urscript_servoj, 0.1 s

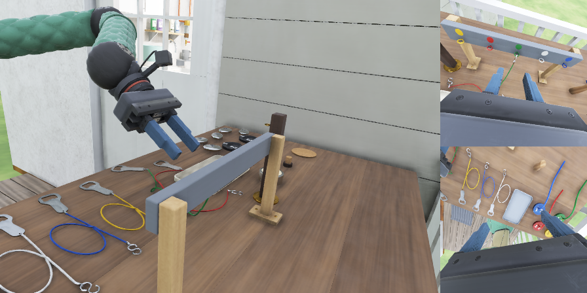R joints 150 64 -125 115 -60 99 -134, 592 -389 352, 0 0 -100, 0 -100 0, 110. L joints 105 16 -102 100 50 -46 70, 837 -237 177, 65 -51 -55, -62 -79 0, 42. Torso joints 557. Camera 827 -702 348, 15 93 -33, 99 -13 9
servoj([2.6167, 1.1156, -2.1790, 2.0068, -1.0495, 1.7280, -2.3446]) # right
rq_move(0) # right
servoj([1.8301, 0.2731, -1.7859, 1.7367, 0.8768, -0.7973, 1.2195]) # left
rq_move(157) # left
set_torso([0.557])

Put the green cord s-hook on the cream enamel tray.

servoj([2.6170, 1.1155, -2.1787, 2.0078, -1.0492, 1.7276, -2.3435]) # right
servoj([1.8007, 0.2331, -1.7868, 1.6804, 0.8466, -0.7852, 1.2235]) # left
